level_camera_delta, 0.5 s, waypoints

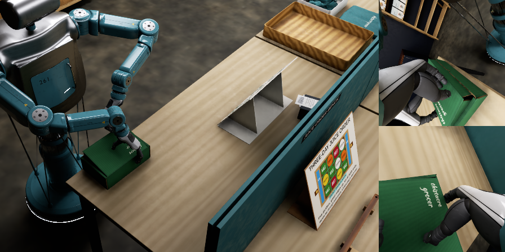R -214 1411 1210, -37 93 2, 91 36 -21, 96, tips 18 -9 122, 22 106 124, 4 107 125. L -264 1364 1324, 31 93 -18, 76 -13 64, 16, tips 15 -31 125, 21 -62 125, 4 -62 125. Base. Camera 2300, 3 71 70, 100 -4 0

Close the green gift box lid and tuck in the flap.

R499507501499505491500t499499501i500499501 L502534499501498501499t500500500i500499500m500500500 B500500500
